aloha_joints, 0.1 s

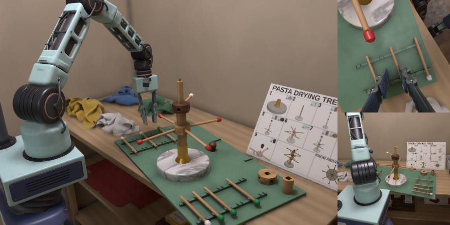R joints -30 40 -5 94 -4 51 130, 498 196 127, -3 -14 -99, -98 20 0, 28. Torso joints 396. Base. Camera -174 -966 700, 51 77 -38, 82 -57 -5
[-0.529, 0.700, -0.094, 1.648, -0.070, 0.889, 2.270, 0.21, 0.396, 0.000, 0.000, 0.000]

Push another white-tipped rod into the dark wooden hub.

[-0.549, 0.769, -0.081, 1.666, -0.081, 0.789, 2.247, 0.21, 0.396, 0.000, 0.000, 0.000]
